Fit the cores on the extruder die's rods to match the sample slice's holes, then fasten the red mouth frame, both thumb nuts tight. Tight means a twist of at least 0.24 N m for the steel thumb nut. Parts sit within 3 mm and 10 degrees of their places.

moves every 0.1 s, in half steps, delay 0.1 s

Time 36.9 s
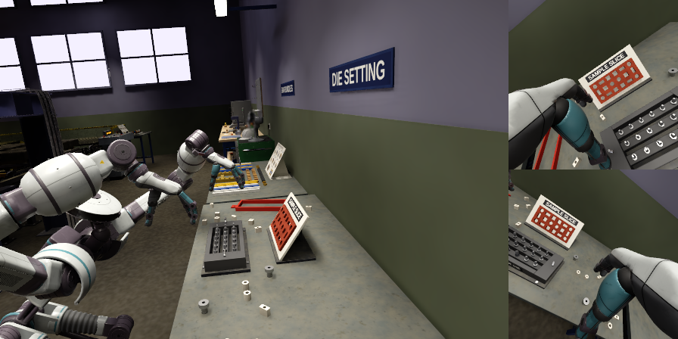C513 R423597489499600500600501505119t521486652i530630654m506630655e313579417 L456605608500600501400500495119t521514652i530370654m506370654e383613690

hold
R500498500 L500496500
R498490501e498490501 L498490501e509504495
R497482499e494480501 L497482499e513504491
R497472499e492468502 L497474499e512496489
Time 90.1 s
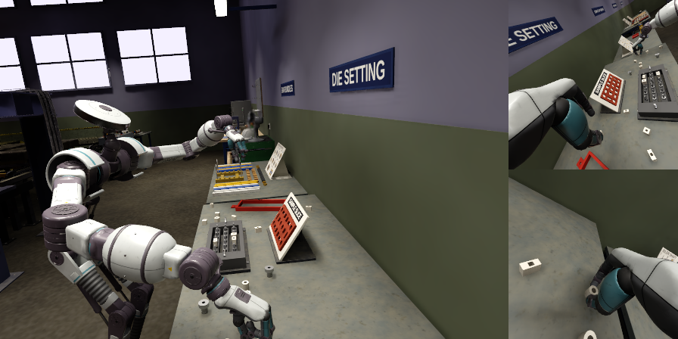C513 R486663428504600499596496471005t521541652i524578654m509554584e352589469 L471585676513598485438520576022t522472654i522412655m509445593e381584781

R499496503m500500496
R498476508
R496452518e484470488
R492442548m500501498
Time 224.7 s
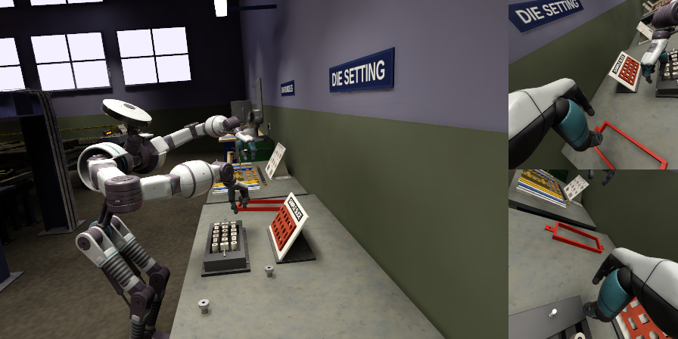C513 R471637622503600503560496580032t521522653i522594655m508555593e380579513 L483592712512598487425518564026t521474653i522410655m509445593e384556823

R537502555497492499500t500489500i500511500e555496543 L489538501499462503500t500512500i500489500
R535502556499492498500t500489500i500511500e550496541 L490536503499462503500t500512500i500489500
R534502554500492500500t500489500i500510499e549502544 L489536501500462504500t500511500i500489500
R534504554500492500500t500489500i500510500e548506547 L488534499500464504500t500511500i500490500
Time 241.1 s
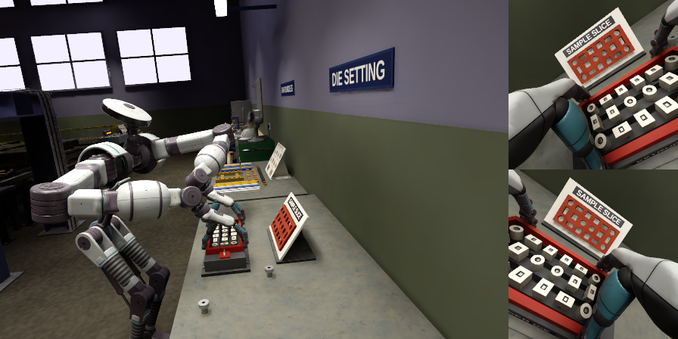C513 R457649546501600500600499508119t522471644i529635650m505634652e328576494 L453648604502600500400502493119t522528644i530364650m506365653e450556708

R501506502t502509504i500487504m500494501 L498504501t500492503i500514504m500507501
R501504502499500503500t500499500i500499500m501500500 Lt500500499i500500501m500500501
Ri500500499m500501500 L498502501i500499500m500499500
R501502502t500500499i500500499m500501499 Lt500501499i500501500
Rt499500499 L499502503t501501499i500502500m500500499
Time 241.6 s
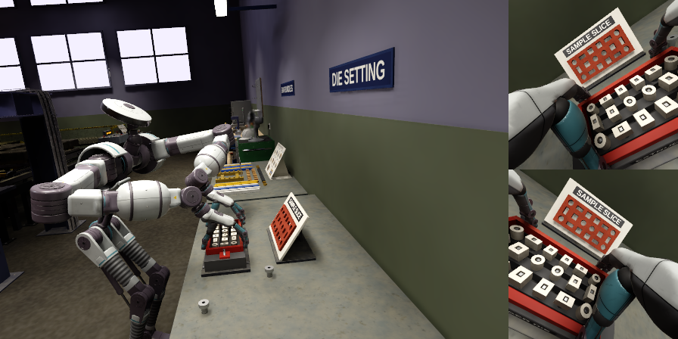C513 R457649546501600500600499508119t521470644i529637649m505636652e328576494 L453648604502600499400502493119t522529644i530359649m505363653e450556708

R500500500t500499499i500501500m500501499 L499502503t501502499i501500499m500499498
R500496500500500500500t500495496i500506497m500506496 L497496504t498505497i501495495m500494495
R500488500t500493494i500511492m500511491 L496490502t498506496i501490491m500489492
R499474498t500493492i500512491m501511491 L498474501t499507493i500488487m500489491
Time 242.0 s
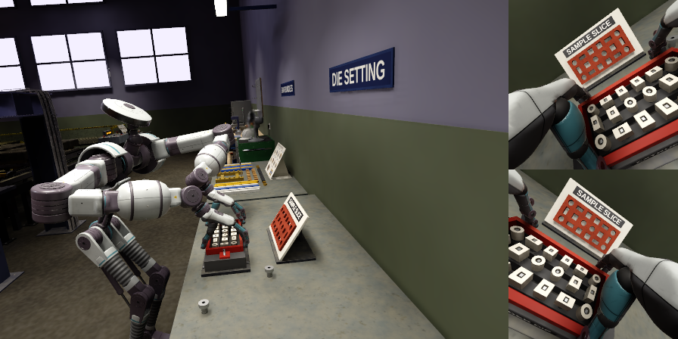C513 R457649546500600500600500508119t521467642i529639648m505638650e328576494 L453648604501600499400501493119t522532642i530360649m505361650e450556708

R500458500t501498496i500509493m501510492 L501460502t501505494i500491491m500490492e496474505
R500452500t501501500 L501454502t501500499i499496497e495466507
R500458500t500502503 L499458503
R500470500 L500470500t500499502i500500501
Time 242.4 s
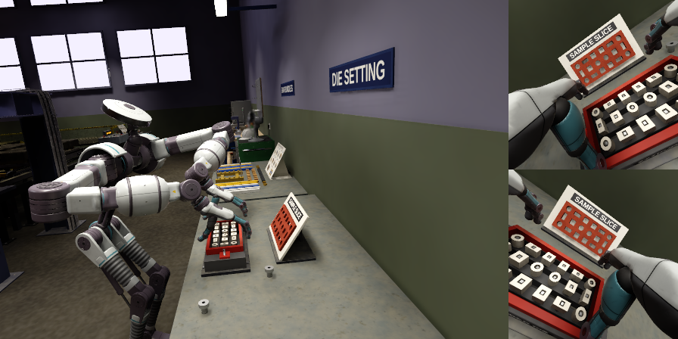C513 R457642546500600500600500508119t522462635i529652639m506652640e327575493 L453641604500600500400500493119t521539635i530348637m505348640e449551710

L500488500t500499502
hold
hold
hold
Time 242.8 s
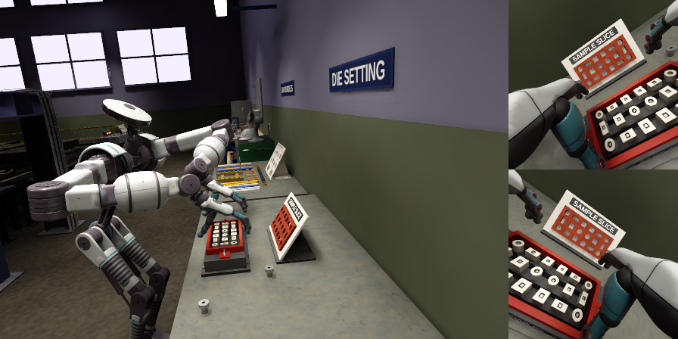C513 R457638546500600500600500508119t521463638i529652638m506652639e327574493 L453637605500600500400500493119t521537638i530348638m505347639e449549711

Rt500501501i501499501
Rt500506505i502493506m501496503
Rt502513509i503487511m502489509
Rt500518511i503481513m502485512
Rt499517509i502486508m502483511
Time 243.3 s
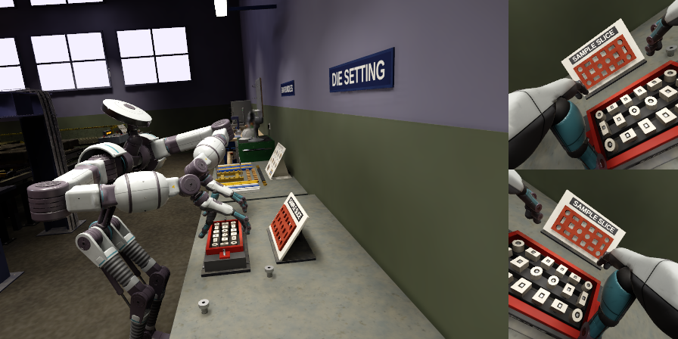C513 R457638546500600500600500508119t522469643i532646645m507648643e327574493 L453637605500600500400500493119t521537638i530348638m505347639e449549711

Rt500511505i501490505m501488507
Rt500505502
hold
Rt500501500i500498500m500499500
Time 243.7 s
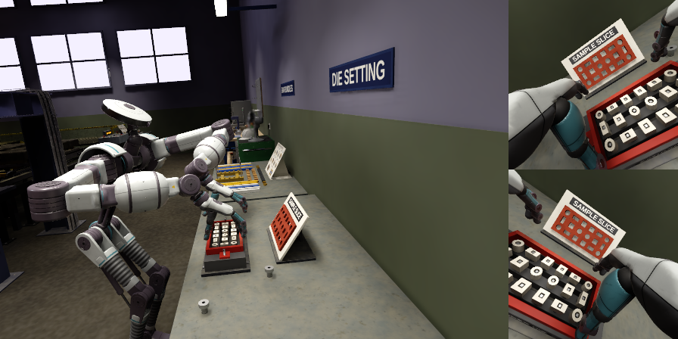C513 R457638546500600500600500508119t521485652i533630654m509631654e327574493 L453637605500600500400500493119t521537638i530348638m505347639e449549710

R505500497t500504501i500493501m500496500 L502492508
R513500491t500507501i500491501m500492500e510492501 L504482520500504500500
R522502486t500509501i500490500m500490500 L509470534499510498500
R529502482t500510501i500490500m500489500 L512460548498518496500
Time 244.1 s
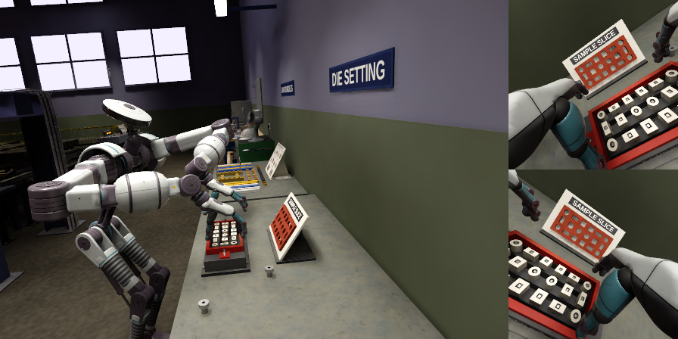C513 R458638545500600500600500508115t522490653i533623655m509627654e328574494 L453635606500600500400500494119t521537638i530348638m505347639e449548713

R535506477t500510500i500490500m500489500 L512452557498522496500e487466589
R539504472500502500500t500511500i500490500m500489500 L514448560498524496500
R541504471t500511500i500490500m500490500 L514448560498524496500
R543506470t500511500i500489500m500490500 L514450560497524495500
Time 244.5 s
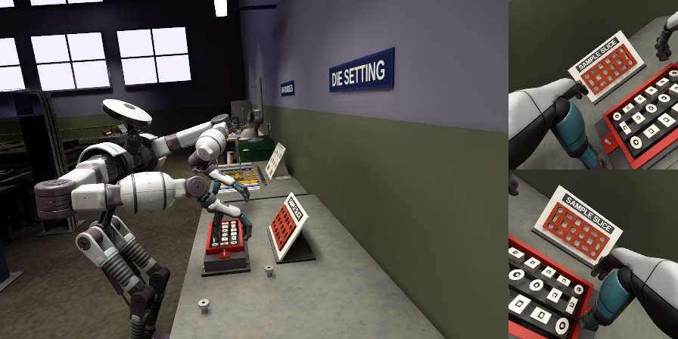C513 R465639540500600500600500508087t522503653i533609655m509612654e333574494 L456625617503600499400503509119t521537638i530348638m505347639e446542730

R545508469t500511500i500489500m500489500 L517448561497524495500e468478601
R545508469t500510500i500489500m501489500 L517448561498524496500
R543508470499502498500t500510500i500495500m501489500 L515448562498524496500m500501500
R543510470t500509500i500495500m500495500e534498509 L515450562498524496500
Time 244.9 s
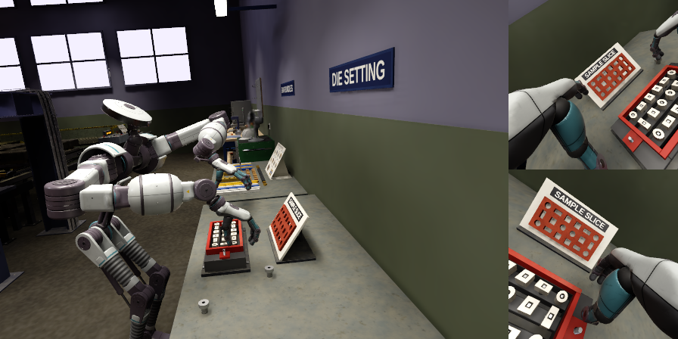C513 R475640534500600501600500508060t522517653i533595655m509599654e340574496 L460614630507600496404507527119t521537638i530348638m505347639e440538752

R543508470t500502500m500496500 L515452562498524496500
R543508470t500503500 L515452562496524497500e449500595
R543512470498502501500i500499500m500497500 L515452562495524496500e445500591
R543512470t500510498i500495499m500494498 L516450564497524495500
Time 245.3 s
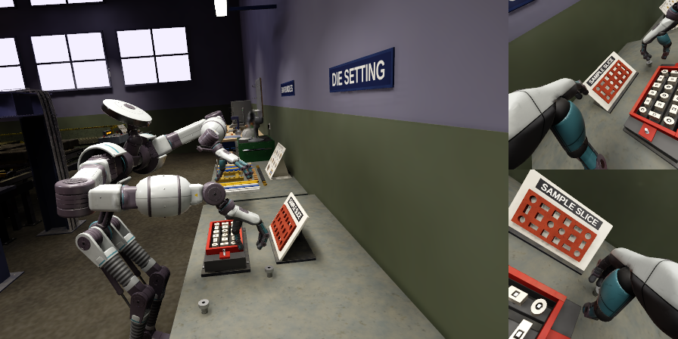C513 R484642527500600500600500507048t522523653i533591655m509592654e347574497 L463604643509599494411511543119t522537638i530348638m505348639e431538773

R543516470t500501500i500499500m500499500 L516452564498524496500
R543516470499502498500i500502500m500502500 L516452564496524497500
R540522474m500503501 L519454565496524497500e442518574
R534524475 L518456567498524496500e443516567
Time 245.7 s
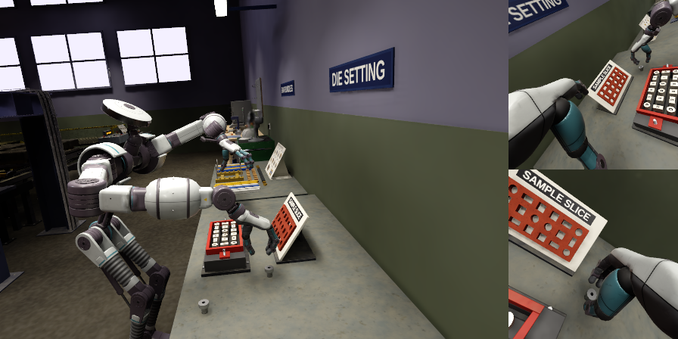C513 R493645521499600500600501506042t522527653i533589654m509589654e355576500 L466594656511599490420515559119t522537638i530348638m505348639e419540791

R526526481 L517460566497524495500e445518559
R516526487 L515464567497522495500
R508522493 L513478559498518496500
R504510498 L510494544499512498500
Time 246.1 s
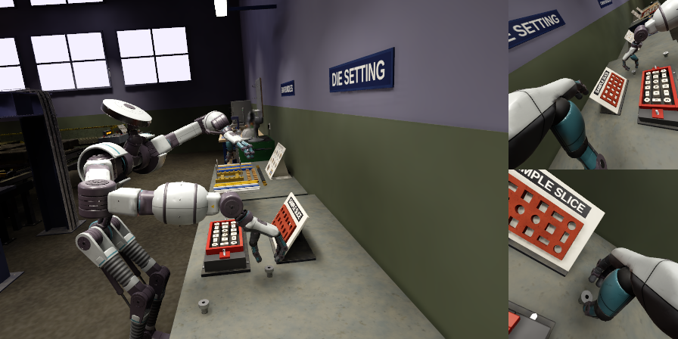C513 R498651517499600500600501506045t521526653i533591654m509591654e361578503 L470585670513598486433519571119t522537638i530348638m505348639e408544805

R502506499 L509506525500506500500
L506506511
hold
hold
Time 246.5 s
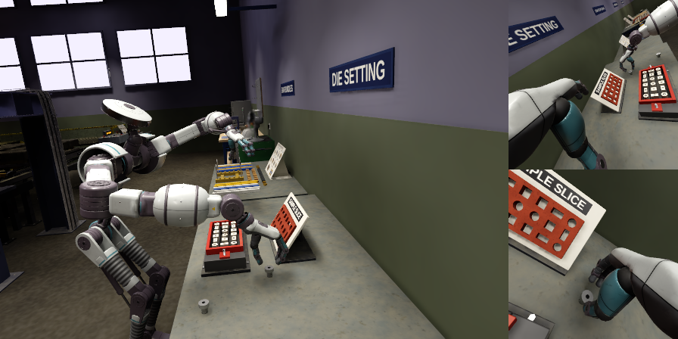C513 R499652517500600500600500505045t521526653i533591654m509591654e361579503 L472585676513598485437520575119t521537638i530348638m505348639e404548809

R497502499t500501500i500501500
R497516499t500505500i500497500m500496500
R497532499t500506500i500496500m500495500
R499538498t500505500m500495500e501508502
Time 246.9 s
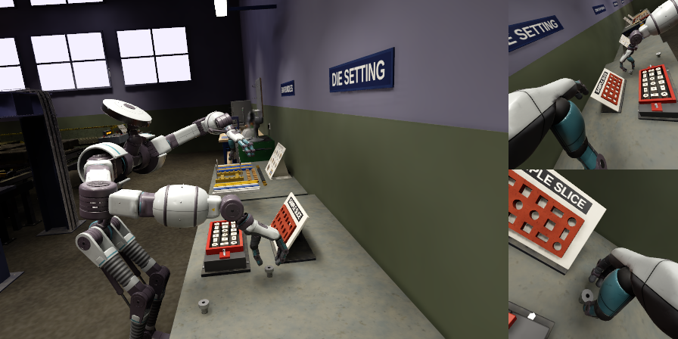C513 R499654516500600500600500505043t522527653i533591654m509590654e361580503 L472585676513598485437519575119t521537638i530348638m505348639e404548809

R499532498t500504500i500496500m500495500e505504502
R500518500t500504500i500496500m500495500
Rt500504500i500496500m500495500 L498500501
Rt500504500i500496500m500495500
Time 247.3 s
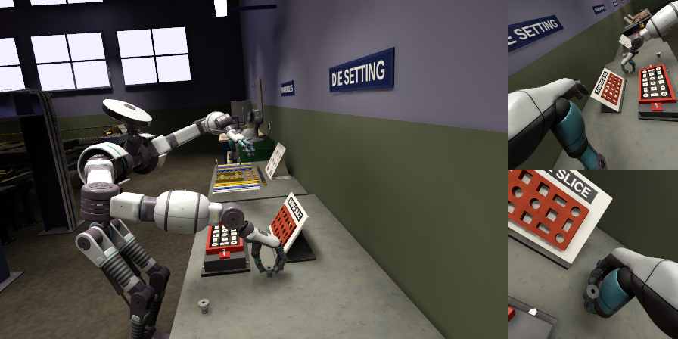C513 R499660516500600500600500505031t522533653i533585654m509583654e362581503 L472585676512598485437519575119t521537638i530348638m505348639e404548809

Rt500499500i500496500m500495500
Rt500501500i500501500m500499500
Rt500508498i500499500m500498499
Rt501516496i500496499m499496498
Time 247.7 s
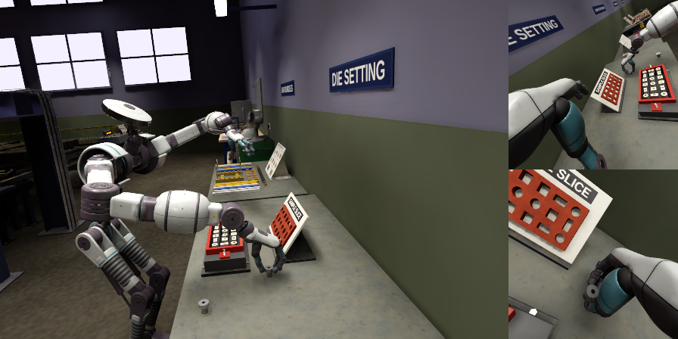C513 R499660516500600500600500505027t522533654i533582654m509579655e362581503 L472585676513598485437519575119t521537638i530348638m505348639e404548809

Rt501519495i499492498m499493497
Rm499492497
Ri499491498m500491497
hold
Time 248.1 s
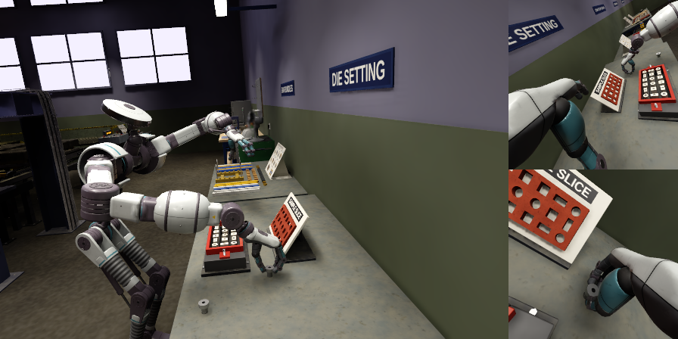C513 R498660516500600500600500505023t521537653i534583655m508579654e362581503 L472585676512598485437519575119t521537638i530348638m505348639e404548809

hold
R499476503500498500500
R495450512500494500500
R484432534500482500500
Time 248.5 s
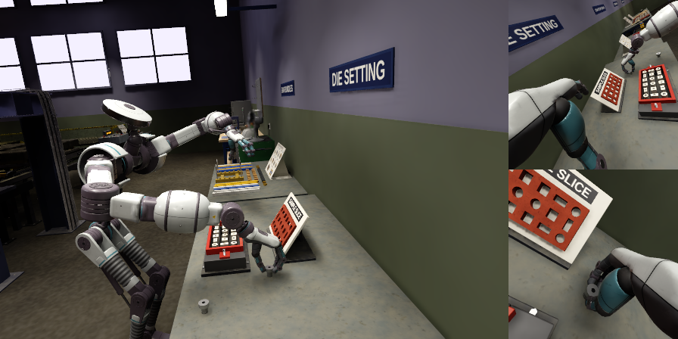C513 R498659516500600500600500506023t521537653i534582655m509579654e361581503 L472585676512598485437519575119t521537638i530348638m505348639e404548809

R470434559500472500500
R462442577500466500500e476482490
R459452584501464502500e480484493
R459462588501462502500e486488494
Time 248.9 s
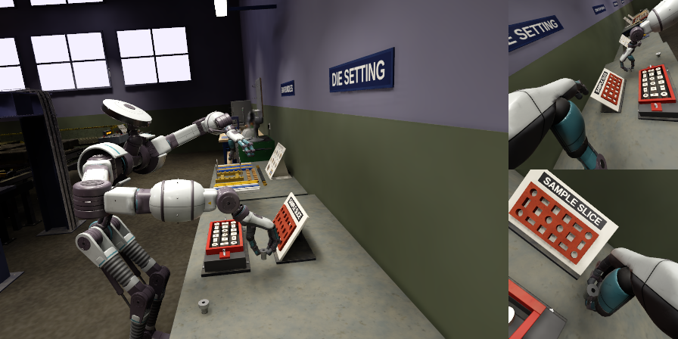C513 R493646527501600499597500523023t521537653i534582655m509579654e357577501 L472585676512598485437519575119t521537638i530348638m505348639e404548809

R457470589501462502500e491494496
R457474589501464502500e494498497
R458472591503464501500e497496499 Le498496501
R454476593504464503500e500496500
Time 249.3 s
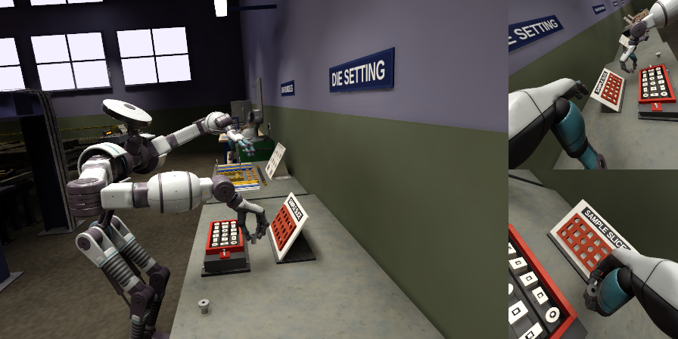C513 R485638546501600499587500548023t521537653i534582655m509579654e354575500 L472585676512598485437519575119t521537638i530348638m505348639e404548809

R454478593501464502500e509496504
R454484593501462502500e514500506
R455484594501462502500e517498507
R455488594502464504500e520502507
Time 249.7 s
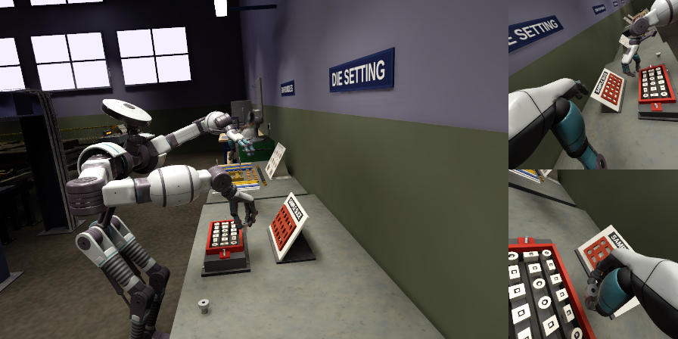C513 R475633565501600499571500570023t521537653i534582655m509579654e355574500 L472584676513598485437519575119t521537638i530348638m505348639e404547809

R455486594502464504500e526500511
R454490595501464502500e526500511
R454494595501464502500e533502514
R455496594503464501500e536504517
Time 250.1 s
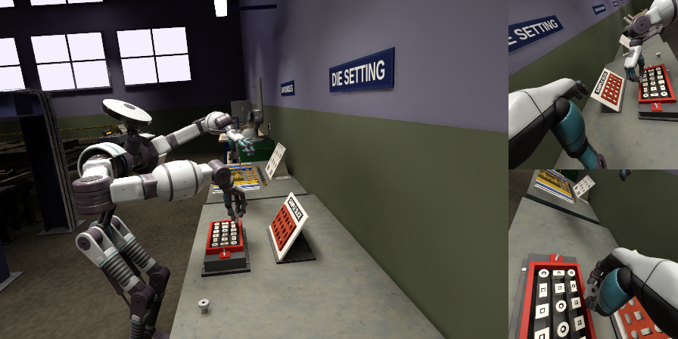C513 R466631585501600499551501586023t521537653i534582655m509579654e359574502 L472585676512598485437519575119t521537638i530348638m505348639e404548809

R455498594501462502500e540504519
R454502595501462502500e544506522
R456508592501464502500e548508526
R462522577501472502500e543512525
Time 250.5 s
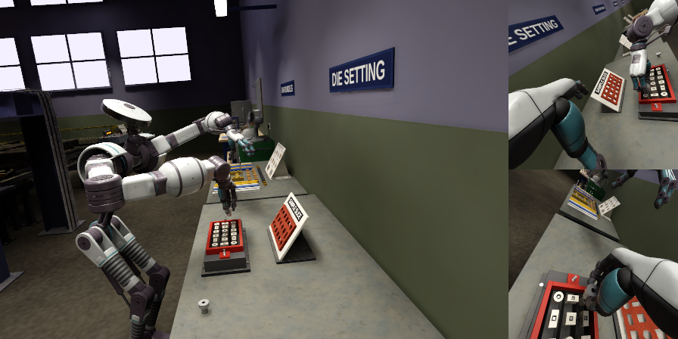C513 R456630605501600499526500597023t521537653i534582655m509579654e367575506 L472585676513598485437519575119t521537638i530348638m505348639e404547809

R472526558501480502500t503516496e534514520
R483524532501488502500e520512512
R495512512
R500504500
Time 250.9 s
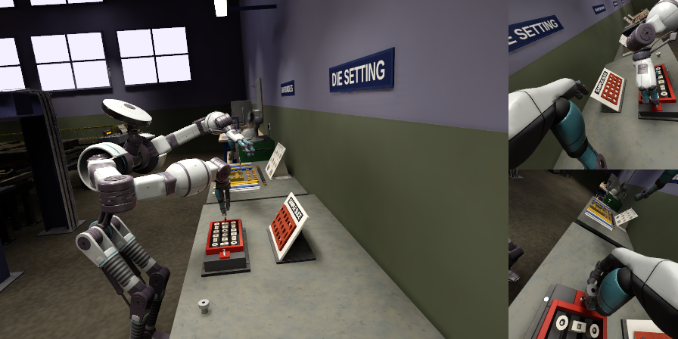C513 R450635617500600499510501600023t522537653i534582655m509578654e374577510 L472585676512598485437519575119t521537638i530348638m505348639e404548809

hold
hold
hold
hold
R502502499t501517495i498491497m500493497
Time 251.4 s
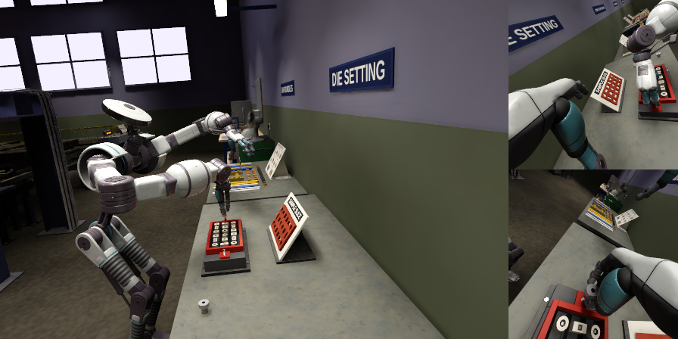C513 R450636617500600500509500600023t523537653i534582655m509578654e374578510 L472585676512598485437519575119t521537638i530348638m505348639e404548809

R504506498
R504508498
R502510499
R500510500
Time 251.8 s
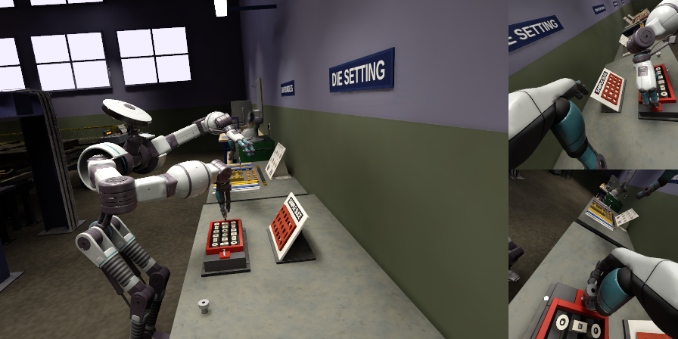C513 R451637617500600500509500600023t523537653i533582654m509578654e375578510 L472585676512598485437519575119t521537638i530348638m505348639e404548809

R500512500
R500512500
R500512500
R500510500
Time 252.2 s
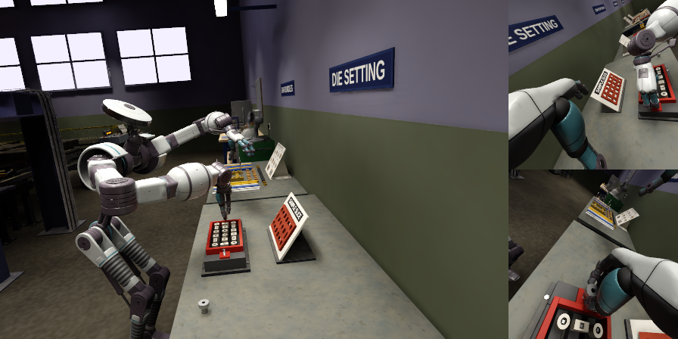C513 R451640617500600500509500600023t523537653i533582654m509578654e375580510 L472585676512598485437519575119t521537638i530348638m505348639e404548809

R500510500
R500508500
hold
hold
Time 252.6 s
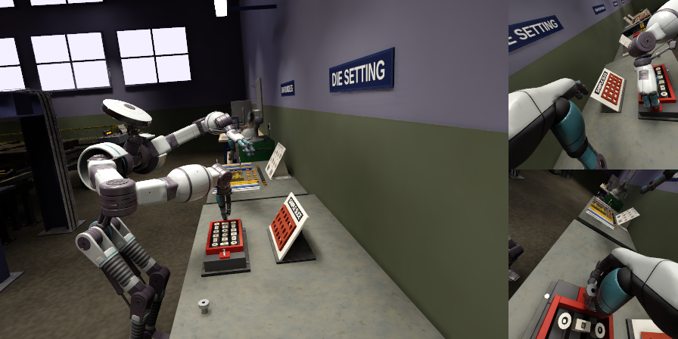C513 R451642617500600500509500600023t522537653i533582654m509578654e375581510 L472585676512598485437519575119t521537638i530348638m505348639e404548809

R500502500500530500500t500517495
R497502499500558500500e463480477
R497502499502570499500
R497502499502570499500
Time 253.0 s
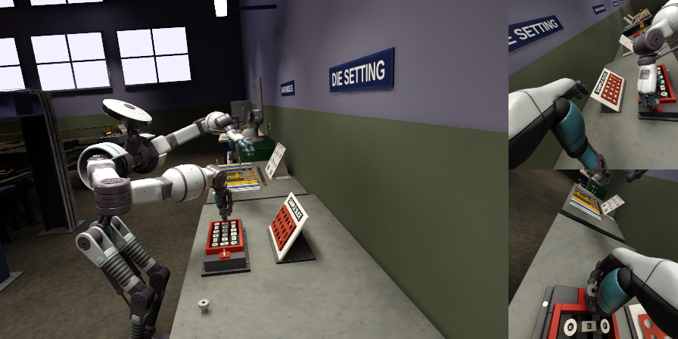C513 R451642617500600500536501593023t521537653i533582654m509578654e371579508 L472585676512598485437519575119t521537638i530348638m505348639e404548809

R497502499500570500500e475510486
R498502501499570498500e483542493
R498502501499572498500e491572500
R497502499499578498500e507582512
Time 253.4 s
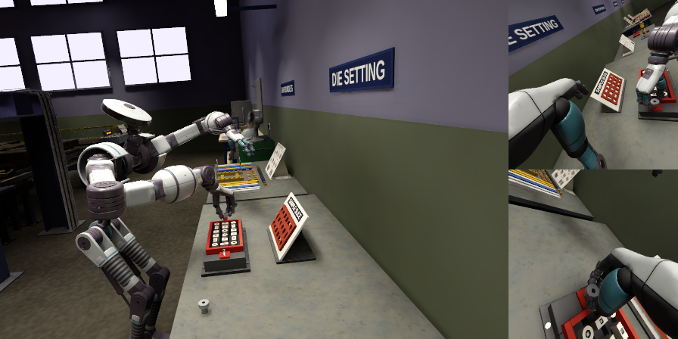C513 R450642617499600500577501564023t520536653i533581654m509578654e366581505 L472585676512598485437519575119t521537638i530348638m505348639e404547809

R497502499499582498500
R498502501499588498500
R498502501500590500500
R500502500499564498500
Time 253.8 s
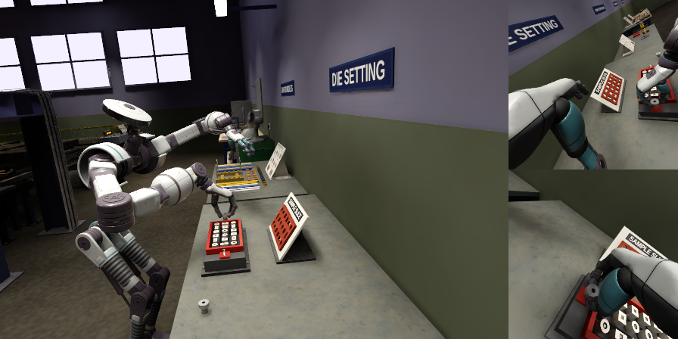C513 R450642617500600501600500508023t521537653i533582654m509579654e370593509 L471585676512598485437519575119t521537638i530348638m505348639e404548809

R500502500497528499500
Rt503517495
hold
Rt503515497i499493499m499494498
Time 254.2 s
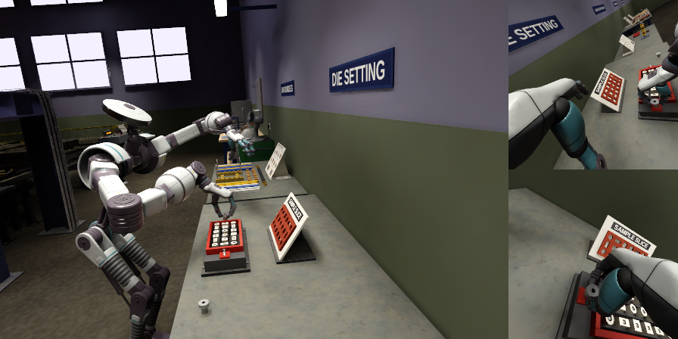C513 R450642617500600501599500488023t521537653i533581654m509578654e377596513 L472585676512598485437519575119t521537638i530348638m505348639e404548809

Rt501506498i500497499m500497499
Rt499500500i500500499m501500500
Rt499499500i500501500m500501500
R500502500m500501500
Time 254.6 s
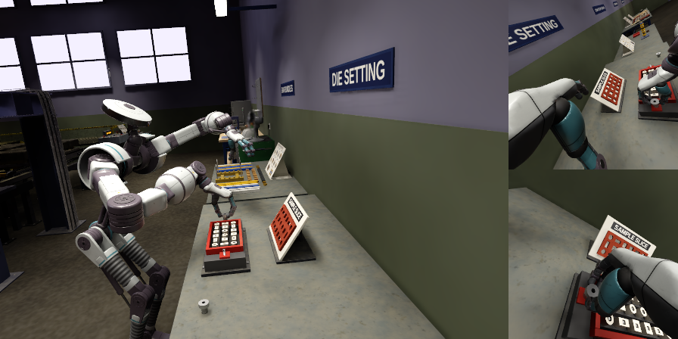C513 R450642617500600500599500488026t521535653i534582654m510579654e377596513 L472585676512598485437519575119t521537638i530348638m505348639e404548809

R512500514500490496500t500499500i500501500m500501500
R527496529499478489500t500498500i500502500m500503500
R535496531499472489500t501495499i500506500m500508500
R537498523501470493500t503495499i500510501m500511500e503492501
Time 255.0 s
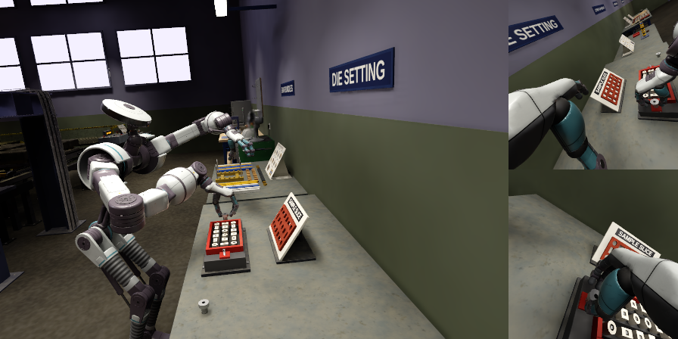C513 R453641621505600500600495498037t519526654i534584654m509582654e378597514 L471585676513598485437519575119t521537638i530348638m505348639e404548809

R536500512501470497500i500507500m500508500
R532500505502470499500t501503499i500503500
R527500499502470499500t498507499
R524500489502470499500t496507499i500499500
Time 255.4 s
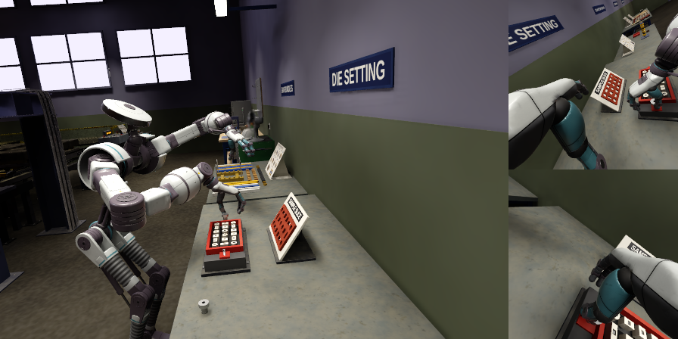C513 R460642624506600501598494520052t526520653i534592654m509591654e379596514 L472585677513598485437519575119t521537638i530348638m505348639e404548809

R518500483502470499500t493507499
R513500477502468499500t490505499
R502502474502468499500t487500500
R491504471502468499500t488494500e461482473
